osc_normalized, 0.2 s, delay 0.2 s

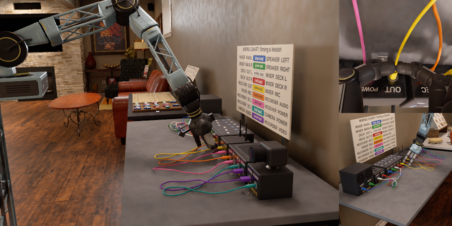R 837 -215 34, 43 0 -90, 10 99 5, 0, tips 0 -11 157, 30 109 169, 0 9 159, -30 112 167. Camera 285 -1398 469, 29 94 -20, 95 -30 -3

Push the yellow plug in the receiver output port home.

[-0.029, 0.007, 0.004, 0.000, 0.000, 0.000, 0.78, 0.000, -0.102, 0.031, 0.000, 0.062, -0.045, 0.000, 0.140, 0.044, 0.000, 0.051, -0.035]
